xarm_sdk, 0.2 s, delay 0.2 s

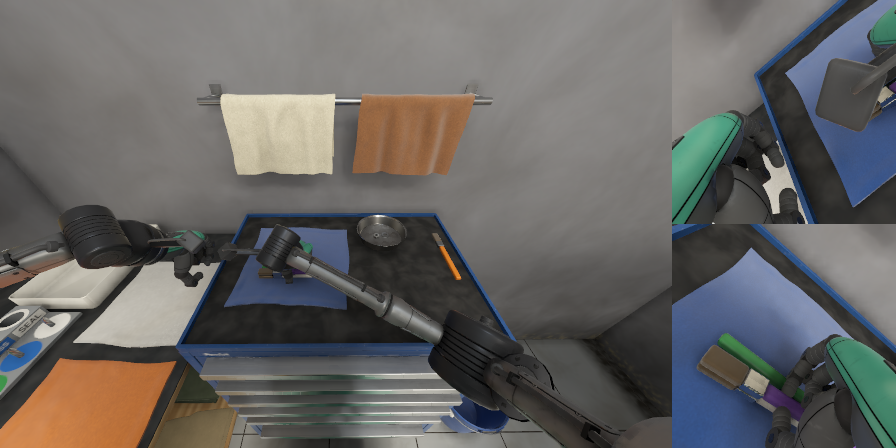R 482 113 121, 1 0 -100, 100 1 1, 3, tips 18 33 106, 18 58 108, 6 44 65, -10 42 57, -22 42 52. L 420 285 200, 1 0 -100, -100 1 -1, 11, tips 17 -28 107, 18 -66 108, 6 -44 74, -10 -40 66, -22 -39 59. Base. Head 0 36. Camera 100 0 579, 79 0 -61, 0 -100 0
right.set_servo_cartesian([481.9, 112.9, 120.6, 179.3, -0.2, 90.5])
right.set_gripper_position(27)
right.move_thumb(17.6, 33.3, 106.2)
right.move_index(18.3, 58.2, 107.8)
right.move_middle(6.3, 44.3, 64.6)
right.move_ring(-10.4, 41.8, 57.3)
right.move_little(-21.6, 41.6, 52.1)
left.set_servo_cartesian([420.1, 284.7, 199.9, -179.5, 0.0, -90.5])
left.set_gripper_position(101)
left.move_thumb(17.4, -28.2, 106.7)
left.move_index(17.8, -65.6, 108.2)
left.move_middle(6.3, -43.6, 74.0)
left.move_ring(-9.9, -40.0, 65.9)
left.move_little(-21.7, -39.3, 59.3)
base.move(0.0, 0.0, 0.0)
head.move(-0.1, 36.1)

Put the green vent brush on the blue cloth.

right.set_servo_cartesian([481.7, 113.2, 118.3, 179.3, -0.2, 90.5])
right.set_gripper_position(2)
right.move_thumb(17.5, 35.4, 104.8)
right.move_index(19.2, 53.3, 105.0)
right.move_middle(6.3, 44.5, 65.3)
right.move_ring(-10.7, 42.1, 57.0)
right.move_little(-21.1, 41.5, 52.0)
left.set_servo_cartesian([420.1, 284.6, 199.9, -179.5, 0.0, -90.5])
left.move_thumb(17.6, -27.8, 107.2)
left.move_index(17.9, -66.3, 108.3)
left.move_middle(6.3, -43.7, 74.1)
left.move_ring(-9.9, -40.1, 65.7)
left.move_little(-21.4, -39.2, 58.9)
base.move(0.2, 0.0, 0.0)
head.move(-0.2, 36.0)
